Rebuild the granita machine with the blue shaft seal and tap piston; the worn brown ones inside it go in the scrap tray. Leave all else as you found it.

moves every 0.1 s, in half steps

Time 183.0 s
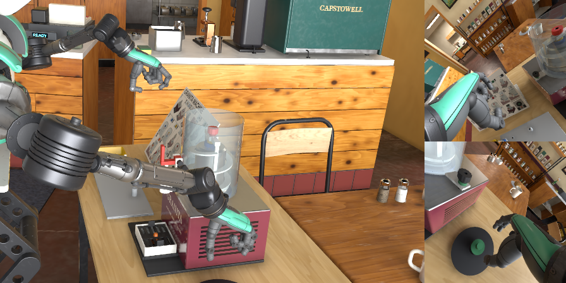C521 R521665502499600500589501546067t514506624i524588625m507588625r490540566l478539560e450580433 L462607623513599504406514467030t516484607i516422607m506457575r490460566l479461560e367595658

R500582493501494498500
R500556496
R501532498
R501514498
hold
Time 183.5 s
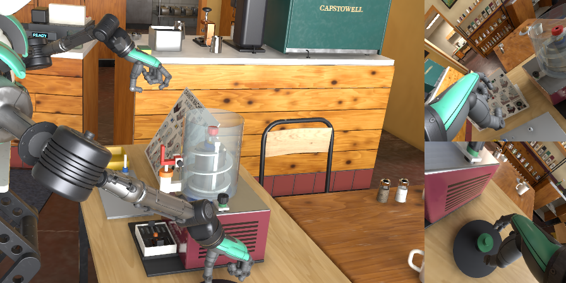C521 R521679501500600500587500549067t514506624i524588625m507588625r490540566l478539560e452585437 L462607623513599504406514467030t516484607i516422607m506457575r490460566l479461560e367595658

hold
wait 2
R499506502
R498516503
R498526503
R499532502
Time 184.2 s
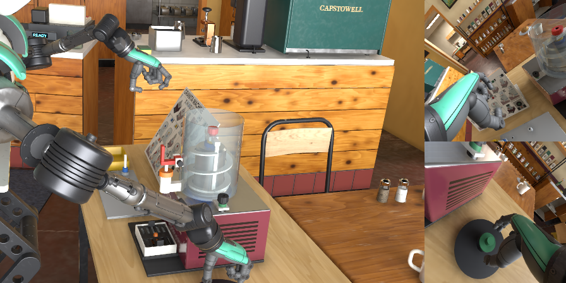C521 R521681501500600500587500549067t514506624i524588625m507588625r490540566l478539560e452587438 L462607623513599504406514467030t516484607i516422607m506457575r490460566l479461560e367595658

R500534500
R500534500
R500528500
R500520500
R498510499
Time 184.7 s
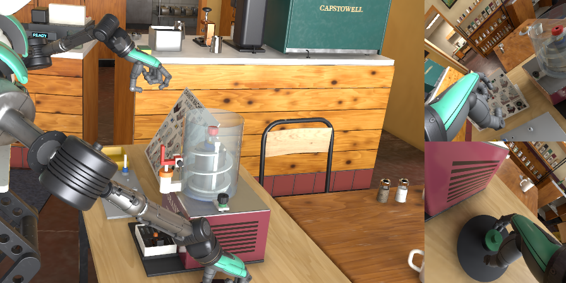C521 R521689502500600500587500549067t514506624i524588625m507588625r490540566l478539560e453591441 L462607623513599504406514467030t516484607i516422607m506457575r490460566l479461560e367595658

hold
hold
Rt501504500i500497500m500497500
Rt501506500i500494500m500495500
Rt500506500
Rt500505500i500495500m500495500
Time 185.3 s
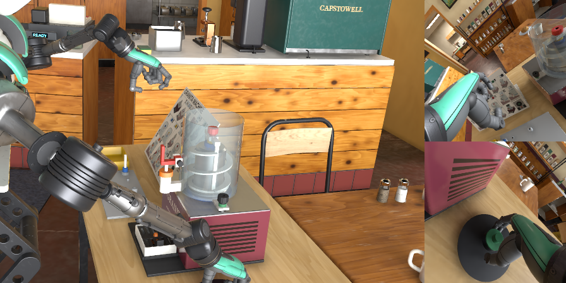C521 R521690501500600500587500549058t515511624i524583625m507584625r490540566l478539560e453591441 L462607623513599504406514467030t516484607i516422607m506457575r490460566l479461560e367595658

Rt500504500i500495500m500495500
Rt500504500i500495500
Rt500504500i500500501m500496500
Rt500504500i500501500m500496500
Rt500499500m500496500
Rt500502500i500497499m500499500
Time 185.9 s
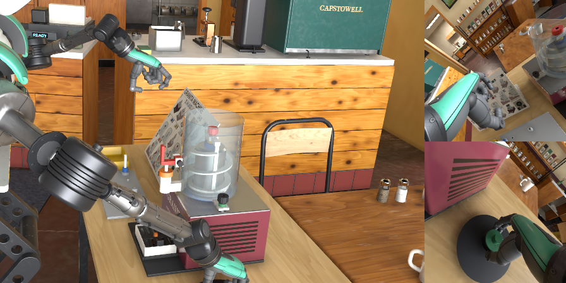C521 R521690501500600500587500548048t515516624i524580625m507578625r490540566l478539560e453591441 L462607623513599504406514467030t516484607i516422607m506457575r490460566l479461560e367595658

Rt501511498i500494499m500496499r500500498l501500498
Rt501519497i499490499m499493498r500500497
Rt501520496i499491499m499492498l501501497
Rt501520496i499489499m500490498r500500497
Rr500500497l501500497
Rm500490498r500500497l500500498
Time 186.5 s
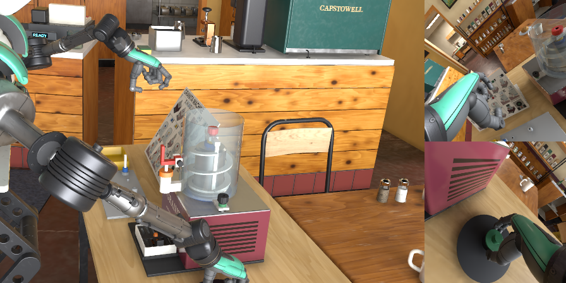C521 R521690501500600500587500548044t515518624i524577625m506576625r490540561l479540555e453591441 L462607623513599504406514467030t516484607i516422607m506457575r490460566l479461560e367595658

Rr500500497l500500498
R500498500r500500497l500500498
R500486500e503486499
R500470500r500501498l500501498
R502442501
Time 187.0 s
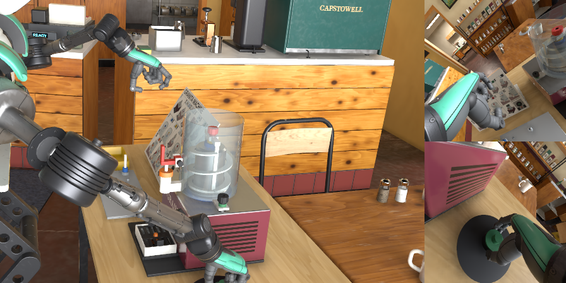C521 R521687501500600500587500548044t515518624i524577625m506576625r490540558l479540553e453589440 L462607623513599504406514467030t516484607i516422607m506457575r490460566l479461560e367595658

R500420500
R500400500r499501499l500501499
R499392502
R501386506
R501386506r500501499
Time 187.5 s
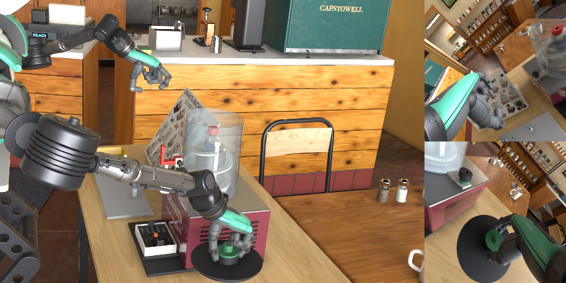C521 R521659502500600500587500548044t515518624i524577625m506576625r490542557l478542551e449579432 L462607623513599504406514467030t516484607i516422607m506457575r490460566l479461560e367595658

R501388506
R501388506
R501386506
R501386506e493470493
R501386506e497470498
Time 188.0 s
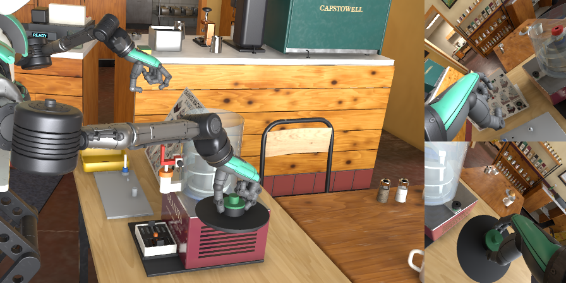C521 R521629503500600501587500549044t515518624i524577625m506576625r490542556l478542551e445572428 L462607623513599504406514467030t516484607i516422607m506457575r490460566l479461560e367595658

R501386506e498474499
R501388506e500474504
R500388507
R498392518
R496396533
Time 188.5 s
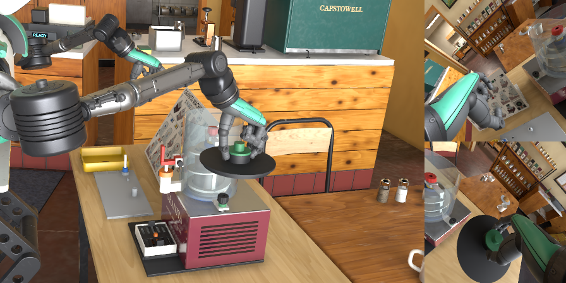C521 R521603505500600501587500549044t515518624i524577625m506576625r490542556l478542551e445565430 L462607623513599504406514467030t516484607i516422607m506457575r490460566l479461560e367595658

R490416560
R485438583
R480464599e537462557
R478484605498500499500
R477496606
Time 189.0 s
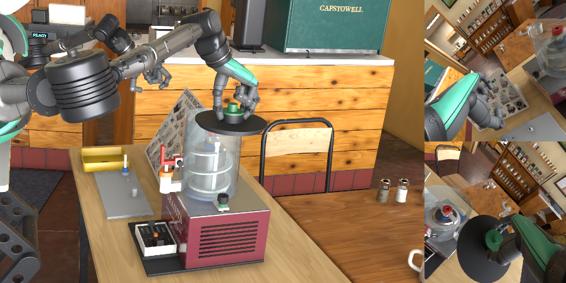C521 R517588527500600500587500549044t515518624i524577625m506576625r490542556l478542551e455556443 L462607623513599504406514467030t516484607i516422607m506457575r490460566l479461560e367595658

R477500606
R477500606
R476500608
R477500606
R479502600e515482581
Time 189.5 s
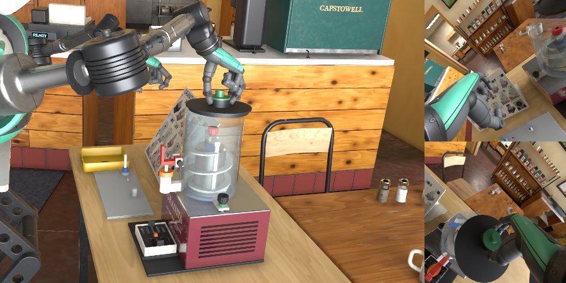C521 R511589559499600499587501549042t515518624i524577625m506574625r490542556l478542551e463551465 L462607623513599504406514467030t516484607i516422607m506457575r490460566l479461560e367595658

R483512575
R489524547t503519496i498488498m500493498
R494530520
R500526504
R500516500
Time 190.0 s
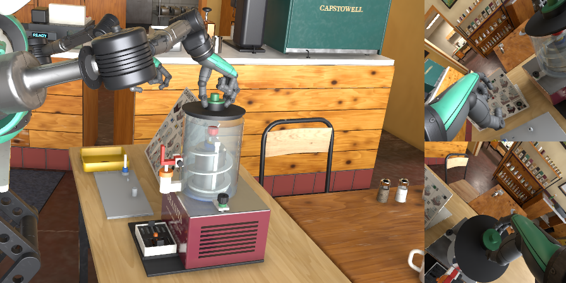C521 R509595568499600500587501549042t515518624i524577625m506574625r490542556l478542551e465551474 L462607623513599504406514467030t516484607i516422607m506457575r490460566l479461560e367595658

hold
hold
R498498499
hold
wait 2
Rt501519496
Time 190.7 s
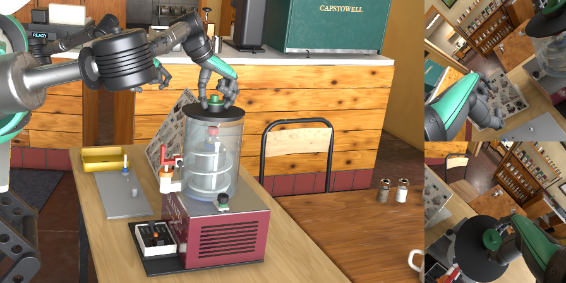C521 R509596568500600500587500549042t515518624i524577625m506574625r490542556l478542551e465551474 L462607623513599504406514467030t516484607i516422607m506457575r490460566l479461560e367595658

hold
R501498498503500499500
R502500497504500500500
R502500494506500502500
R502500494507500500500
R500502496507500500500
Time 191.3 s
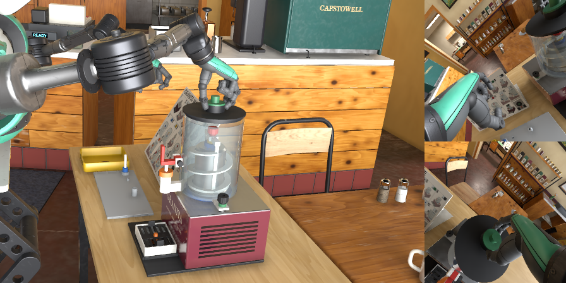C521 R509596568500600504587498549042t515518624i524577625m506574625r490542556l478542551e465552472 L462607623513599504406514467030t516484607i516422607m506457575r490460566l479461560e367595658

R499506497504500500500
R501512498
R500514500502500501500
R500514500
R501510498t501515498i499491499m501495499
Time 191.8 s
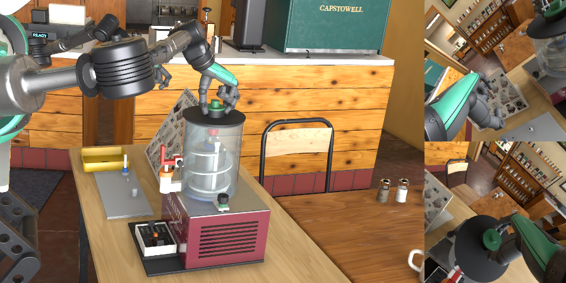C521 R509599568499600507587498549042t515518624i524577625m506574625r490542556l478542551e465554470 L462607623513599504406514467030t516484607i516422607m506457575r490460566l479461560e367595658

Rt500505500i500497500m500498500
R498502499t500499500i500501500m500501500
Rt500499500i500501500m500501500
Rt500498500i500502500m500502500
Rt500498500i500502500m500502500
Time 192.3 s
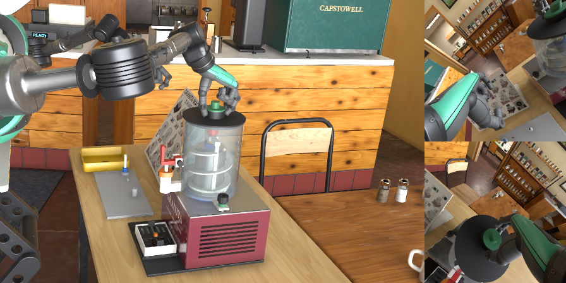C521 R509600567499600507587498549047t515516624i524580626m506576625r490542556l478542551e465555470 L462607623513599504406514467030t516484607i516422607m506457575r490460566l479461560e367595658

Rt500494500i500505500m500507500r500499501l500499501
Rt500490500i500509500m500511500r500497503l500499504
Ri500507500r500498506l500499503
Rl501499505
Rm500502500r500500503l501499504
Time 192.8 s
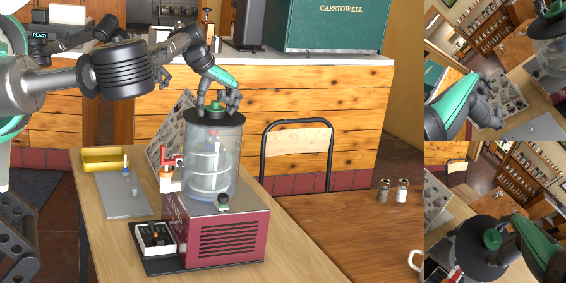C521 R509600567499600507587498549067t515506624i524588626m506588625r490540562l478540556e465555470 L462607623513599504406514467030t516484607i516422607m506457575r490460566l479461560e367595658

Rr500500502l501499504
Rr500500502
R500498500r500500502
Rr500500502l500500501
Rr500500502
R500498500
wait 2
R498498499
hold
R500498500
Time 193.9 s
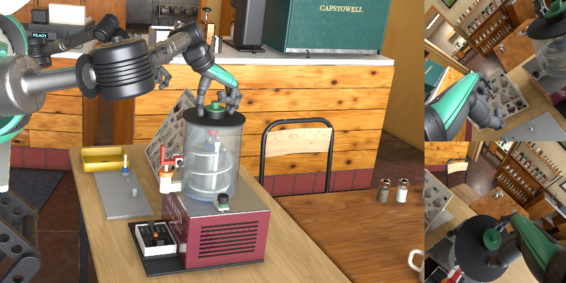C521 R509600567499600507587498549068t515505624i524588626m506588625r490540566l479539560e465555470 L462607623513599504406514467030t516484607i516422607m506457575r490460566l479461560e367595658

hold
hold
R500490500
R499476497
R499456487
R497448472498500499500
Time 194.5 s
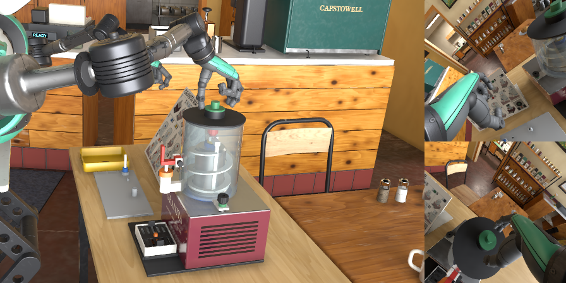C521 R509595566499600507587498549068t515505624i524588626m506588625r490540566l479539560e465553469 L462607623513599504406514467030t516484607i516422607m506457575r490460566l479461560e367595658

R492464442
R488488414497500501500
R488502400497500501500
R489504398496500500500
R488504400e460512418
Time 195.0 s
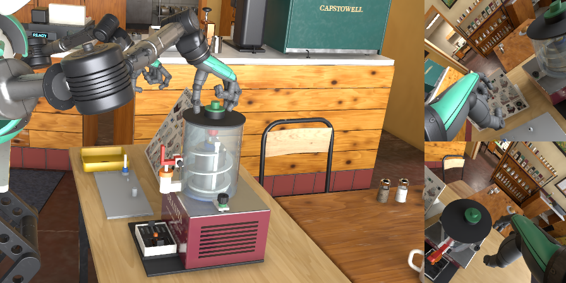C521 R506591542500600504587498549068t515505624i524588626m506588625r490540566l479539560e459554450 L462607623513599504406514467030t516484607i516422607m506457575r490460566l479461560e367595658

R487504402494500501500
R487504402
R489504403
R490504408497500501500
R491504421496500500500
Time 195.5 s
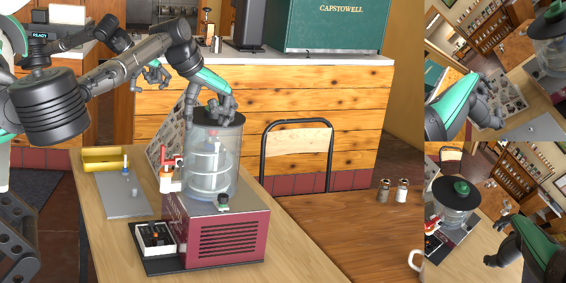C521 R503592516501600502587499549068t515505624i524588626m506588625r490540566l479539560e446561431 L462607623513599504406514467030t516484607i516422607m506457575r490460566l479461560e367595658

R492502445
R496500469
R499500487
R499500497499500502500
hold
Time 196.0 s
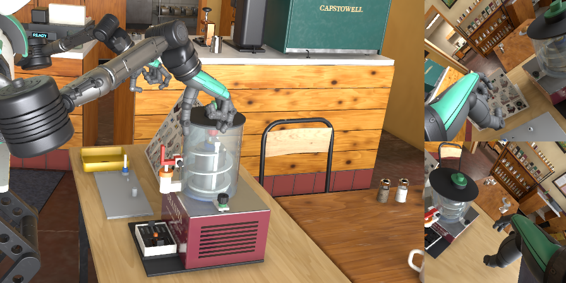C521 R502592510500600501587499549068t515505624i524588626m506588625r490540566l479539560e441563426 L462607623513599504406514467030t516484607i516422607m506457575r490460566l479461560e367595658

hold
Rt500499500i499501500m500499500
R500500500t500496500i497505500m499489498
Rt500490500i495511500m499467481
Rt500485499i493514498m500460463
Rt500487499i494511498m501472458
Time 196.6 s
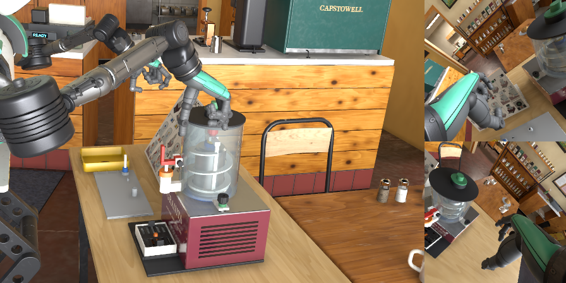C521 R502592510500600501587500549068t515493624i518602625m505550597r490540566l479539560e441563426 L462607623513599504406514467030t516484607i516422607m506457575r490460566l479461560e367595658

Rm501488473
hold
Rm500499493
hold
Lt501500501i500499502
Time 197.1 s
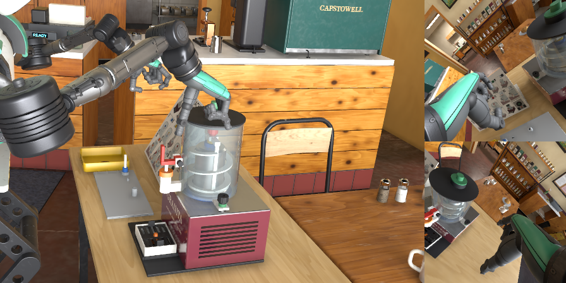C521 R502592510500600501587500549071t515488623i515605624m506544574r490540566l479539560e441563426 L462607623513599504406514467030t516484607i516422607m506457575r490460566l479461560e367595658

Lt502504508i499494510
Lt502513515i498483516
Lt498522515i499479514
Lt499522508i501484506
Li502491500
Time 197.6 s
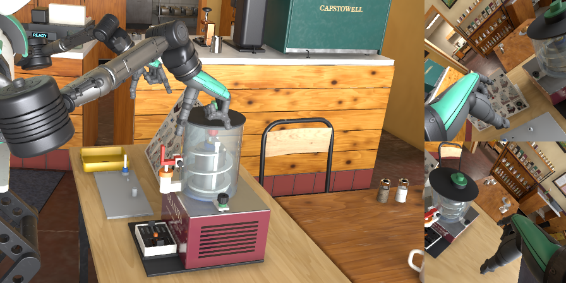C521 R502592510500600501587500549071t515488623i515605624m506544574r490540566l479539560e441563426 L462607623513599504406514467066t516508624i515398625m506457575r490460566l479461560e367595658

Lt499507499i501497499
hold
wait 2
R507504504504498498500t500510501i500495501 Lt500494502i500505501
R514508511508496495500t500515501i500489501 Lt500489502i500511501
R528518523515494491500t500515501i500489501 Lt500485501i500510500
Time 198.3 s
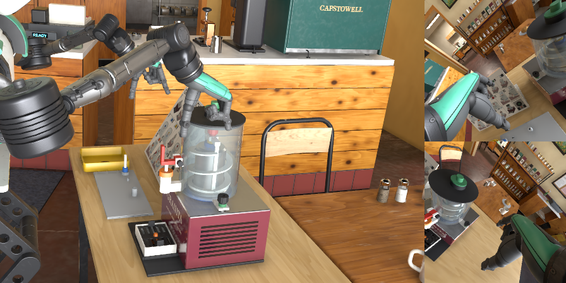C521 R504593512502600503587497550059t515497624i515599625m506544574r490540566l479539560e441564426 L462607623513599504406514467062t515507625i515404627m506457575r490460566l479461560e367595658

R540526530523492486500t500512500i500488500 Lt500489500i500506499
R547532535527490484500t500513500i500487500 Lt500492499i500507499
R548532536531488482500t500514500i500487500 Lt500490500i500511500
R547534535531488477500t500513500i500487500 Lt500488500i500511500
R543536530531488477500t500510500i500488500e502516497 Lt500489500i500511500
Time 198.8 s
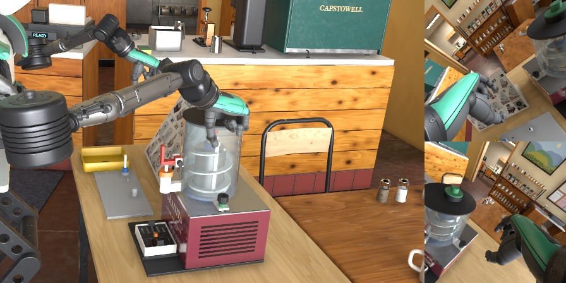C521 R517601521515595527579472554029t515517624i515579625m506544574r490540566l479539560e442569426 L462607623513599504406514467036t515489625i515419626m506457575r490460566l479461560e367595658

R536534525531488477500t500504500e500514500 Lt500490500i500512500
R530532519529488476500t500502499r500500499l500500499 Lt500491500i500505500
R520534513528488475500t500499500r500501500l501500500 Lt500492500i500506500
R512534508528488475500t500503500i499497500 Lt500499499i500506499m500500499r500500499l500500499
R504528505524488477500r500500501 Lt500500499i500503500m499500500r500499500l500501500
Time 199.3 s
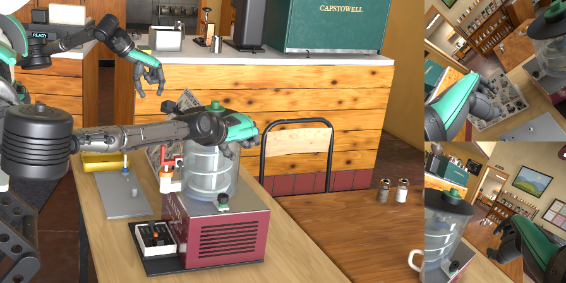C521 R524609527530580552564442551020t515522624i515571625m506544574r490540566l479539559e442574426 L462607623513599504406514467017t515476624i516431626m507457574r490460566l479461560e367595658

R499522502518490483500t501507499i501493499m500500499r500500499l500500499 Lt500499500i500502500r500499500l500501500
R496520500517492485500t500501500i500498500m500500501r500499500l499500500 Lt500493499i500505499m500500498r500500498l500500499
R493522496518490483500t500505499i500495499m500499500r500500499e484554495 Lt500501501i499500500m501500500r500501500l500499500
R487528491522488481500t501511497i501489497m500500498r500501498l500500498e485550498 Lt500500501m500500501
R477532488523486479500t500499500i500502500m500500501r500500501l501500500 Lr500500501
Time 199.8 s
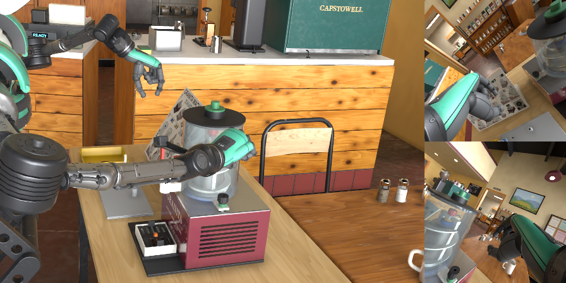C521 R523615527536564568547425546007t515530623i516563624m506543573r490540565l478539559e439586425 L462607623513599504406514467016t515476625i515433625m507457574r490460566l478461559e367595658

R467534481524486477500m500501501r500500501 Lt500499500
R454534475525486476500 Li500499500
R444536472527484477500
R437534469526482478500
R430534465526482478500
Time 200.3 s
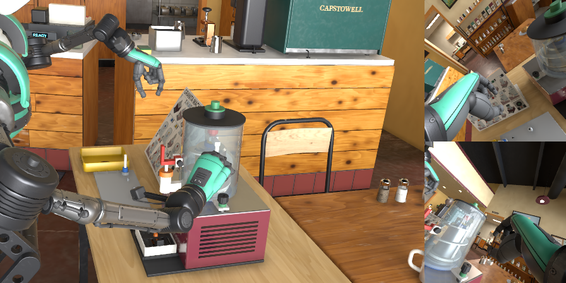C521 R510623521537539585523408532015t515526624i515568625m506544574r490540566l479539559e434591423 L462607623513599504406514467015t515475625i515432626m506457575r490460566l478461560e367595658

R423532461527480479500 L502500494
R419530460528480482500 L504500483
R426526486524482485500 L508498465
R444520536515488491500 L515498439
R464516579507494497500 L521500419
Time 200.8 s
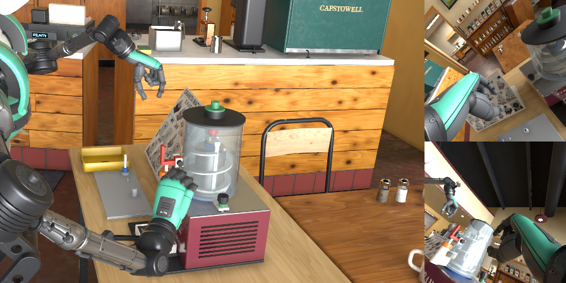C521 R491629518528514595504401514015t515526624i515568625m506544574r490540566l479539559e433597424 L464607616513599504406514467015t515475625i515432626m506457575r490460566l478461560e375598655

R479512603e525542535 L525500405
R488510604 L525500397
R493506597 L524500395
R494504579498500499500 L524498395503500499500
R498502556 L522498395
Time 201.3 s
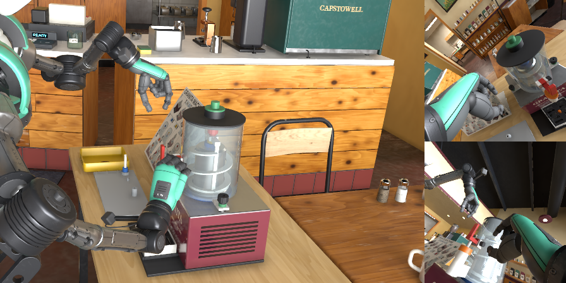C521 R487632543527513595504401513015t515526624i515568625m506544574r490540566l479539559e438609434 L471607589513599505407513467015t515475625i515432626m506457575r490460566l478461560e401604641

R500502531 L522498395e578494429
R500500512 L524498395e571490426
R501500503 L522508405e556496431
L516530427e531508451
L509542456498500499500
